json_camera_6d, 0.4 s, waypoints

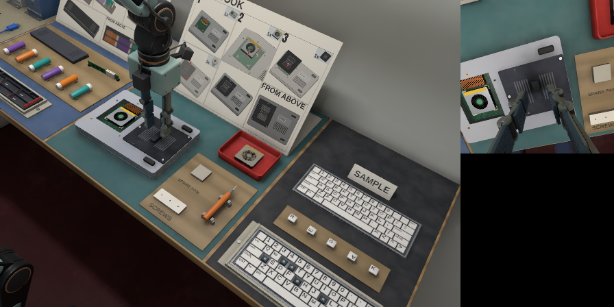R -172 -71 951, -10 68 73, 82 46 -33, 36. Base. Camera 739, 9 -68 -73
{"arm": {"position": [-0.172, -0.071, 0.951], "rotation": [0.560, -0.567, 0.605, 0.823, 0.465, -0.326], "gripper": 0.036}, "base": [0.000, 0.000, 0.000]}

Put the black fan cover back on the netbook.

{"arm": {"position": [-0.173, -0.067, 0.955], "rotation": [0.560, -0.567, 0.605, 0.823, 0.464, -0.328], "gripper": 0.027}, "base": [0.000, 0.000, 0.000]}
